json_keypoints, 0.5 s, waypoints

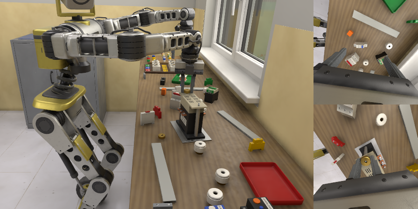R 521 -92 157, 0 0 -100, 100 4 0, 27. L 505 249 225, 0 0 -100, 95 31 0, 110. Base. Camera 480 -1080 502, -8 92 -39, 99 10 3
{"right": {"points": [521.6, -91.7, 277.2, 497.8, -92.6, 157.3, 544.7, -90.5, 157.1]}, "left": {"points": [505.7, 249.0, 345.0, 567.2, 269.5, 224.9, 443.7, 228.9, 225.0]}, "base": [0.0, 0.0, 0.000]}

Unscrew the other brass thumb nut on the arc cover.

{"right": {"points": [521.8, -91.7, 277.2, 512.2, -96.0, 157.2, 530.7, -87.2, 157.1]}, "left": {"points": [505.7, 248.9, 344.9, 567.2, 269.5, 224.8, 443.7, 228.8, 225.0]}, "base": [0.0, -0.1, 0.000]}
